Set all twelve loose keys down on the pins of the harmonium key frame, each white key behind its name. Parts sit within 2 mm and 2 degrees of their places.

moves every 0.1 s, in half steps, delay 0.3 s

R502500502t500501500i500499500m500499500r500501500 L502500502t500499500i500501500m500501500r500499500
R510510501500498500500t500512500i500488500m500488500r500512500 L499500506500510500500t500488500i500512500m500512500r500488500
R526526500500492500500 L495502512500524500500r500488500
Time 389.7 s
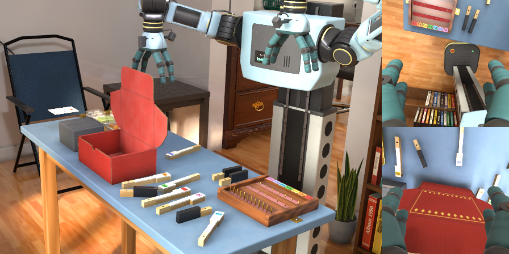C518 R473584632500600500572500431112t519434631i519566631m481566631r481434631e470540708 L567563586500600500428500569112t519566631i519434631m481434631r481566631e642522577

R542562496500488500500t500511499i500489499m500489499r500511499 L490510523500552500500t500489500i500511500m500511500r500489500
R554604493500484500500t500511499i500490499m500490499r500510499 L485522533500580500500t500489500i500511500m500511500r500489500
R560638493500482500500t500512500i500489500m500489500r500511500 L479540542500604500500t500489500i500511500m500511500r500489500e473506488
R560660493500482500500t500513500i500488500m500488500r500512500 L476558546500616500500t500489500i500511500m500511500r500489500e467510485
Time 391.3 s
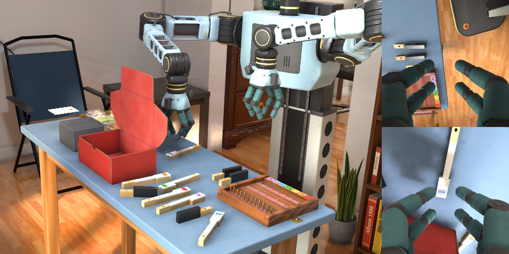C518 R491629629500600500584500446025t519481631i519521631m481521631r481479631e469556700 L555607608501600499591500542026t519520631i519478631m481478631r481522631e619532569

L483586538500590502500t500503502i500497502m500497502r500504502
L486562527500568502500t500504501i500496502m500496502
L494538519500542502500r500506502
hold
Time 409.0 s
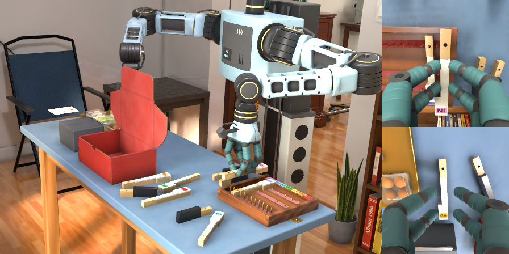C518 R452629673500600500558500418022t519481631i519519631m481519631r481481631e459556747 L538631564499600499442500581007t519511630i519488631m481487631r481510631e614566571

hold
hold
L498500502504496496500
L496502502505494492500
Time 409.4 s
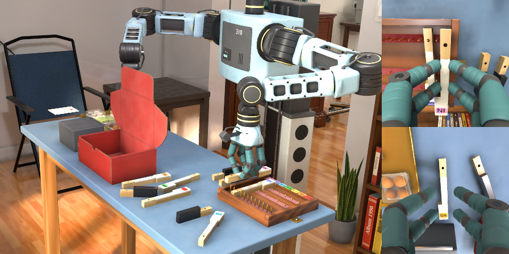C518 R452629673500600500558500418022t519481631i519519631m481519631r481481631e458556747 L539633565500600500442500582007t519511630i519488631m481487631r481510631e615566572

L496508502505494492500
L498516502
L500520502
L502524502t500492497i500514494m500514494r500486493
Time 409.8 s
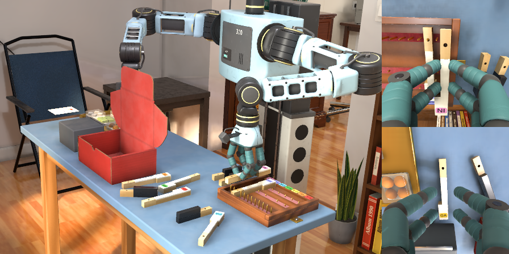C518 R452629673500600500558500418022t519481631i519519631m481519631r481481631e458556747 L539634565502600502441500580007t519511630i519488631m481487631r481510631e613565571

L504522504496502504500t500497499i500505498m500505498r500495498
L504520504495506508500t500501500i500499500m500499500r500501500
L502512504t500503500i500497500m500497500r500503500
Lt500503500i500497500m500497500r500503500
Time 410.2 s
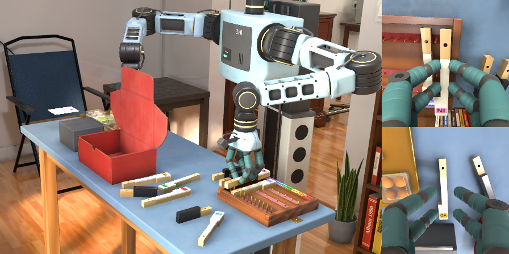C518 R452629673500600500558500418022t519481631i519519631m481519631r481481631e459556747 L539637565504600503440500580007t519511630i519488631m481487631r481511631e611565569

hold
L500494502m500499500r500503500
L500476502r500503500
L490456501498502500500t500503500i500498500m500498500r500505500
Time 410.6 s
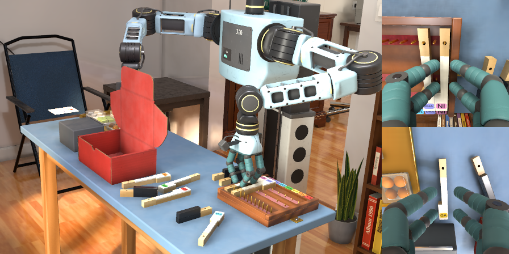C518 R452629673500600500558500418022t519481631i519519631m481519631r481481631e458556747 L539639565501600501442500581014t519514631i519485631m481484631r481514631e613565570

L451444496498512500500i500497500
L407442492500522500500t500503500m500498500
L362452486500532500500r500501500
L336464484500538500500m500499500e334448438
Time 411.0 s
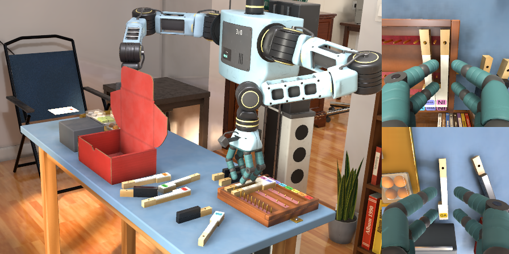C518 R452629673500600500558500418022t519481631i519519631m481519631r481481631e458556747 L538635565500600500442500582017t519516631i519483631m481483631r481517631e613565570

L324478483500542502500e317440453
L320486483498544502500e311448472
L320496481498544502500e311454494
L320504483498544504500
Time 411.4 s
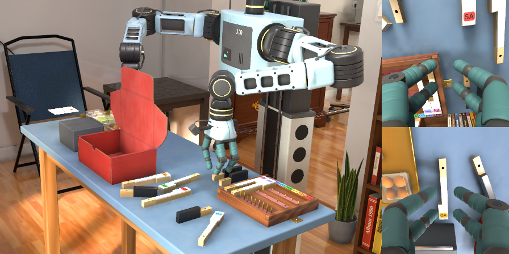C518 R452629673500600500558500418022t519481631i519519631m481519631r481481631e458556747 L518629563501600500456500590021t519518631i519481631m481481631r481519631e596560562

L330518484498540504500t500501500
L348528487498536504500
L391536491498526504500
L435538495498516504500
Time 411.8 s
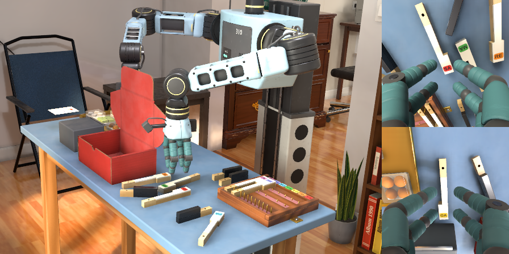C518 R452629673500600500558500418022t519481631i519519631m481519631r481481631e458556747 L490628559502600500478500598021t519518631i519481631m481481631r481519631e567552559

L472530498
hold
hold
hold
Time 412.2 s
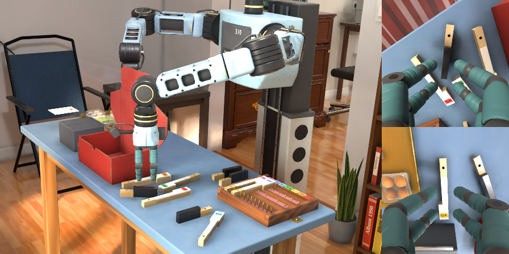C518 R452629673500600500558500418022t519481631i519519631m481519631r481481631e459556747 L473634558501600500492500600022t519519631i519481631m481481631r481519631e547554564

hold
hold
hold
hold
hold
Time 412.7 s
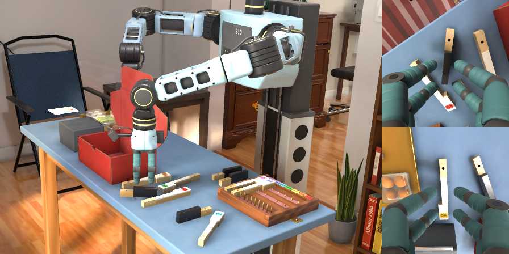C518 R452629673500600500558500418022t519481631i519519631m481519631r481481631e459556747 L472635558500600500493500600022t519519631i519481631m481481631r481519631e545556564

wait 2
L504512504500510500500
L504526504500520500500
L504538504500520500500
L502540504t500496500i500505500m500504500r500495500
L502532502
L502522502t500496500m500504500r500495500
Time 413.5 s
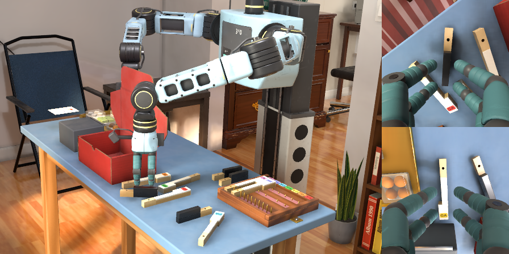C518 R452629673500600500558500418022t519481631i519519631m481519631r481481631e459556747 L473638558500600500498500600022t519519631i519481631m481481631r481519631e545556564

Lt500496500i500505500m500504500r500495500
Lt500496500i500505500m500504500r500495500
Lt500496500i500505500m500504500r500495500
Lt500499499i500503498m500504498r500496498
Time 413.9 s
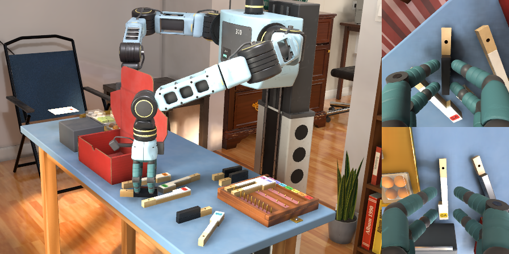C518 R452629673500600500558500418022t519481631i519519631m481519631r481481631e459556747 L473643558500600500502500600013t519515631i519486631m481485631r481514631e544559565

Lt500494497i500511495m500511495r500489495
Lt500490495i500518491m500518492r500482491
L502496502t500489495i500518491m500518491r500481490
L502478502r500482491
L506456503500498500500i500517492
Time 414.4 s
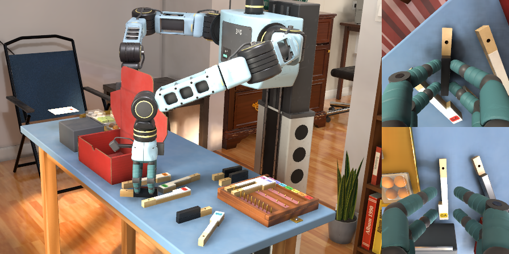C518 R452629673500600500558500418022t519481631i519519631m481519631r481481631e459556747 L473643558500600500502500600009t519513630i519488631m481487631r481512631e544559565

L528428504500492500500m500517492
L561410505500484500500
L601414508500474500500
L633428509500466500500e636470468
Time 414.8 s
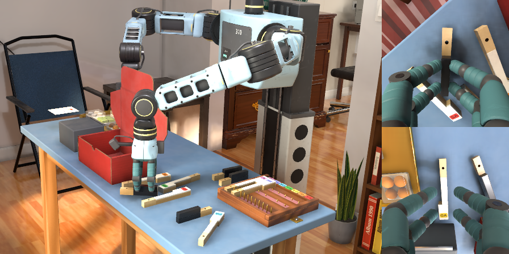C518 R452629673500600500558500418022t519481631i519519631m481519631r481481631e459556747 L473641558500600500502500600007t519512630i519489630m481488630r481511631e545558565

L655448511502460498500
L666464512502456498500
L670478514502454498500
L672488516502454498500
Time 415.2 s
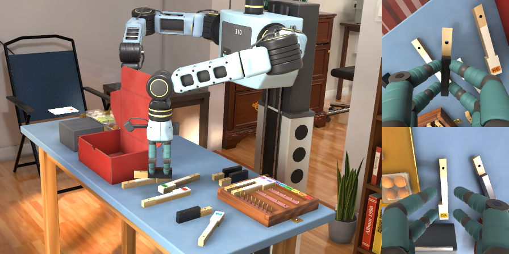C518 R452629673500600500558500418022t519481631i519519631m481519631r481481631e459556747 L485628559499600499491501600007t519512630i519489630m481488630r481511631e560552560

L672498516502454498500
L668506514502456498500
L654518513500458498500e645562572
L634530513500464496500e621554574
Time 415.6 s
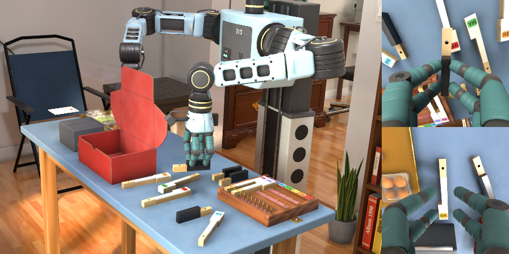C518 R452629673500600500558500418022t519481631i519519631m481519631r481481631e459556747 L510623560499600500468500595007t519512630i519489630m481488630r481511631e587556559

L593536510500474496500
L557536507
L526526504
L512516503
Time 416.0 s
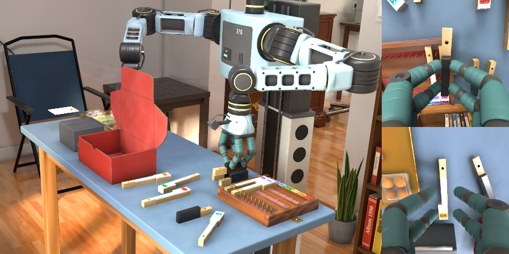C518 R452629673500600500558500418022t519481631i519519631m481519631r481481631e459556747 L534625561499600500448500585007t519512630i519489630m481488630r481511631e611565569

hold
hold
hold
hold
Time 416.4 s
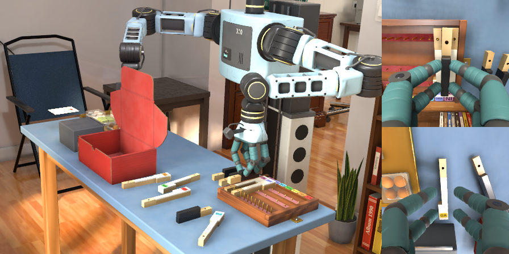C518 R452629673500600500558500418022t519481631i519519631m481519631r481481631e458556747 L541630562500600500442500582007t519512630i519489630m481488630r481511631e617568574

hold
hold
L498498502
hold
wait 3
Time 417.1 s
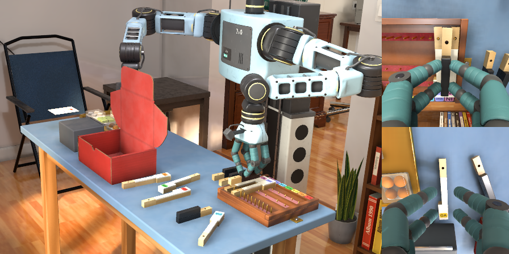C518 R452629673500600500558500418022t519481631i519519631m481519631r481481631e458556747 L541631562500600500442500582007t519512630i519489630m481488630r481511631e617568574

L498502502504496496500
L496504502505494492500
L496510502507494491500
L498516502
L500520502
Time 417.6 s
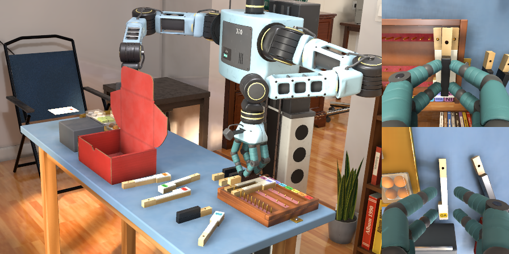C518 R452629673500600500558500418022t519481631i519519631m481519631r481481631e458556747 L541631562500600500442500582007t519512630i519489630m481488630r481511631e616567573

L502522502500500500500
L502520502498500504500
L502520504497500506500t500493497i500513494m500513494r500486493
L502520504495498508500t500498499i500505498m500505498r500495498
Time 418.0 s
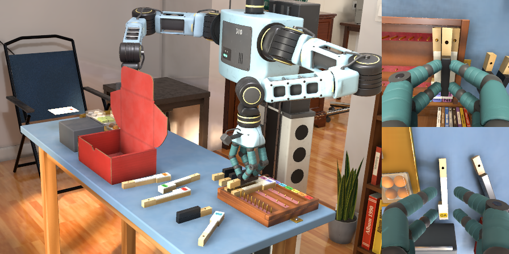C518 R452629673500600500558500418022t519481631i519519631m481519631r481481631e458556747 L541633562505600503440500580007t519512630i519489630m481488630r481511631e613566571

L502518504495498508500t500501500i500499500m500499500r500501500
L502512502t500503500i500497500m500497500r500502500
L502506502t500502500i500498500r500502500
L502500502498500500500
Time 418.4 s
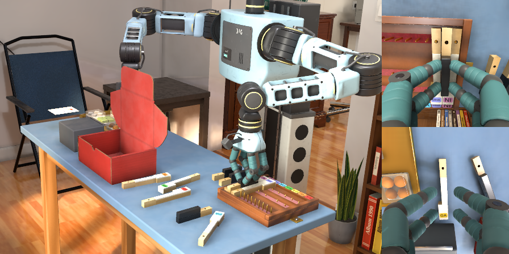C518 R452629673500600500558500418022t519481631i519519631m481519631r481481631e458556747 L541636562502600502440500580008t519513630i519489630m481488630r481512631e614566571

L502494502t500499500i500498500r500502500
L500480502t500500501i500498500m500499500r500503500e502506502
L494464501t500503501i500496500m500497500r500505500e500506500
L463456495t500504501m500496501e472498478
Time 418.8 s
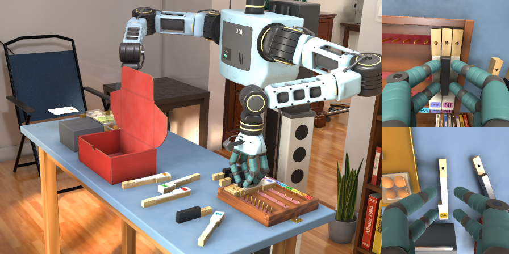C518 R452629673500600500558500418022t519481631i519519631m481519631r481481631e458556747 L541638562500600501439499579013t519515630i519486631m481485630r481514631e615566572

L427456490500502500500i500497500
L388466483t500502500
L362476480500504500500
L346486477500504500500
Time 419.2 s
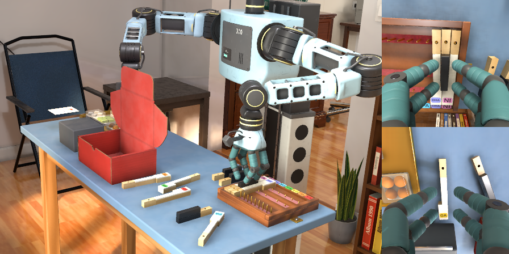C518 R452629673500600500558500418022t519481631i519519631m481519631r481481631e458556747 L540634562500600500439500579018t519517631i519483631m481483631r481518631e615567572

L339494475
L338502478498504502500e319448473
L340510477e325458493
L352522480498504504500
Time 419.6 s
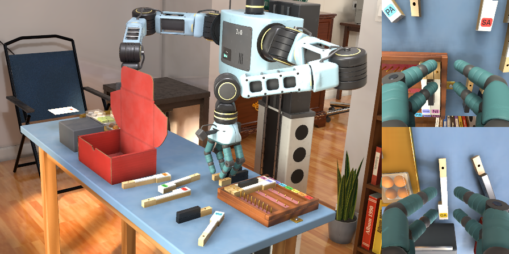C518 R452629673500600500558500418022t519481631i519519631m481519631r481481631e458556747 L521630559501600501441500580021t519519631i519481631m481481631r481519631e596560561

L374532483498504504500
L413536489
L449536494
L480526498
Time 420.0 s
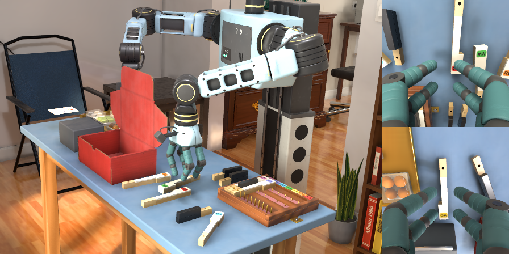C518 R452629673500600500558500418022t519481631i519519631m481519631r481481631e459556747 L496631555501600501442500581022t519519631i519481631m481481631r481519631e569552558

hold
hold
hold
hold
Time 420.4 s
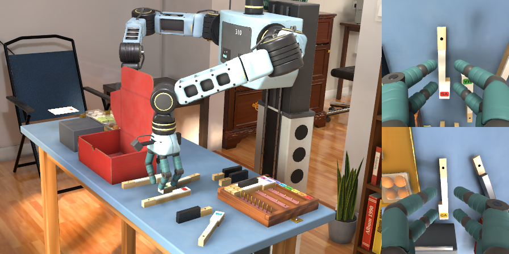C518 R452629673500600500558500418022t519481631i519519631m481519631r481481631e459556747 L485637553500600500443500582022t519519631i519481631m481481631r481519631e556554560

L506512498
L510526495
L509540493
L508542495t500495500i500504500m500506500r500495500
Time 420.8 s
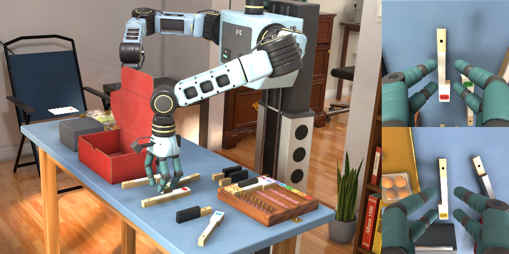C518 R452629673500600500558500418022t519481631i519519631m481519631r481481631e459556747 L485638553500600500443500582022t519519631i519481631m481481631r481519631e556554561

L504534500
L502522502t500495500
Lt500495500i500504500m500506499r500495500
Lt500495500i500504500m500506499r500495500
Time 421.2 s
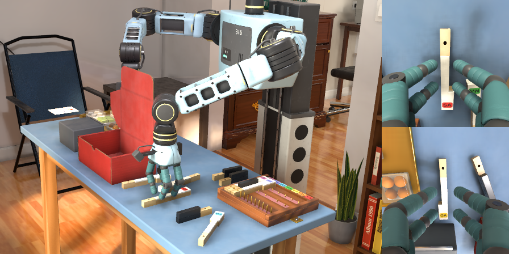C518 R452629673500600500558500418022t519481631i519519631m481519631r481481631e459556747 L486643552500600500443500582018t519517631i519483631m481483631r481517631e556556561

Lt500501500m500501500r500498500
Lt500497499i500504499m500505498r500496498
Lt500492497i500511496m500513495r500488495
Lt500487494i500517492m500519491r500482491
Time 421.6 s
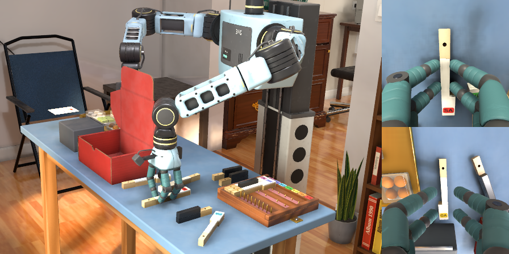C518 R452629673500600500558500418022t519481631i519519631m481519631r481481631e459556747 L486645552500600500443500582011t519513631i519486631m481487632r481513632e555557561

Li500518491m500520490r500481491
hold
L502486502
L502464502i500517492m500519491
L522438496
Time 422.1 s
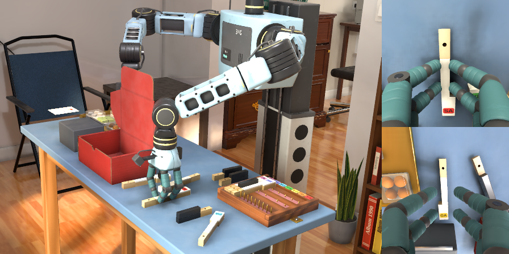C518 R452629673500600500558500418022t519481631i519519631m481519631r481481631e459556747 L486646552500600500443500582007t519511630i519488630m481488631r481512631e555557561

L555416489
L597412480
L634424473
L658444467
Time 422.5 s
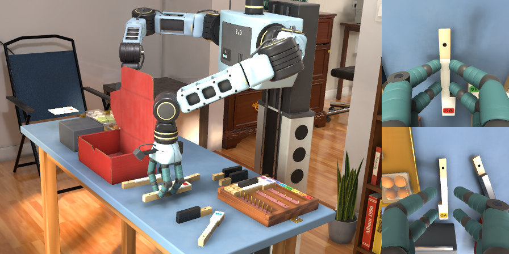C518 R452629673500600500558500418022t519481631i519519631m481519631r481481631e459556747 L487640552500600500443500582007t519511630i519488630m481489631r481512631e557556560

L670462464502498498500
L676474463
L678484463
L680492463
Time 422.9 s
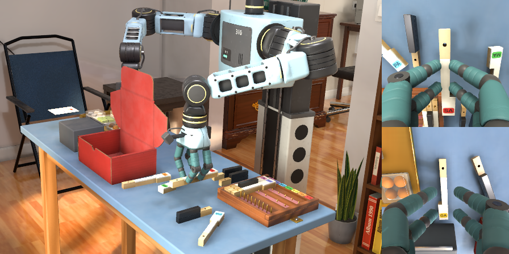C518 R452629673500600500558500418022t519481631i519519631m481519631r481481631e459556747 L507629547499600499443500582007t519511630i519488630m481489631r481512631e578554558

L680500463e633564577
L674510465
L660522468
L630530475
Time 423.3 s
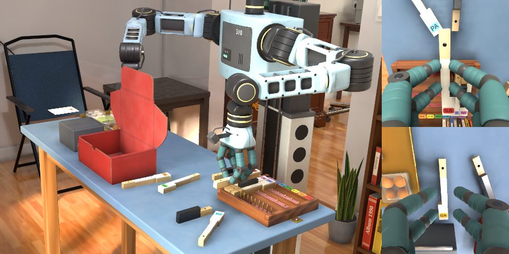C518 R452629673500600500558500418022t519481631i519519631m481519631r481481631e459556747 L533626540499600500443499582007t519511630i519488630m481489631r481512631e603563565

L589536484
L549532492
hold
L510510499
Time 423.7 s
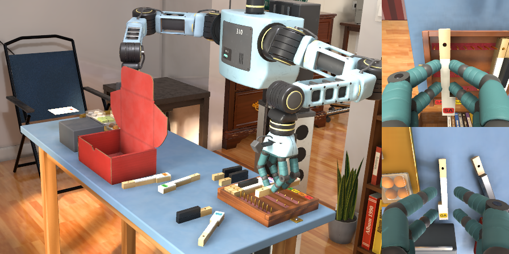C518 R452629673500600500558500418022t519481631i519519631m481519631r481481631e458556747 L557629535499600500442499582007t519511630i519488630m481489631r481512631e620570577

hold
L502500502498498500500
Le500508502
hold
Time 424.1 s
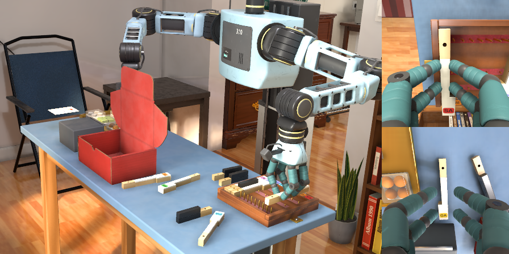C518 R452629673500600500558500418022t519481631i519519631m481519631r481481631e459556747 L561633534500600501443500582007t519511630i519488630m481489631r481512631e622571579

L500498502500500500500
hold
L502498504
R498510502500498500500 L502498504502502498500
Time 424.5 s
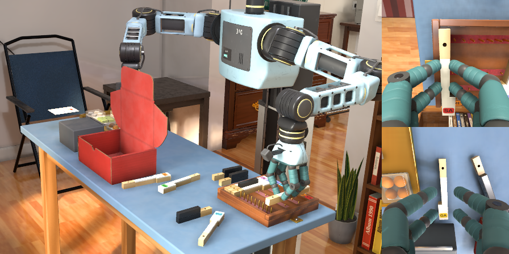C518 R452629673500600500558500418022t519481631i519519631m481519631r481481631e459556747 L561633534500600500442500581007t519511630i519488630m481489631r481512631e623571580

R494530501500496500500 L502502504504504496500
R490544501500494500500 L500506502503504494500
R488550501 L500514502
R492540501 L500518502
R496526502 L502520502
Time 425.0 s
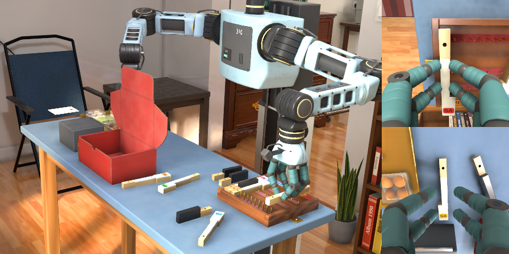C518 R452630673500600500558500419022t519481631i519519631m481519631r481481631e458557747 L561633534501600501443500582007t519511630i519488630m481489631r481512631e622571579

R500512502498498500500 L502520504t500494498i500509496m500510496r500491496
L502522504496498504500t499500500i500499500m500500499r500499500
L502520504497498506500t500502500i500498500m500498500r500502500
Lt500503500i500497500m500497500r500503500
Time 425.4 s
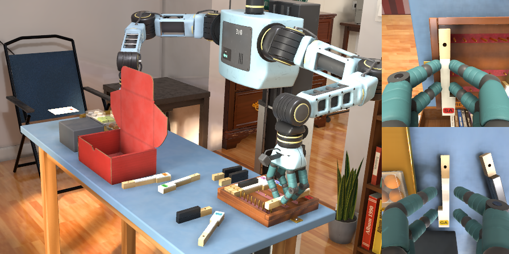C518 R450637672500600500560500420022t519481631i519519631m481519631r481481631e458560745 L561636534503600502444500583007t519511630i519488630m481489631r481512631e621571578

hold
L502500502
L500488500t500501500
L500470500
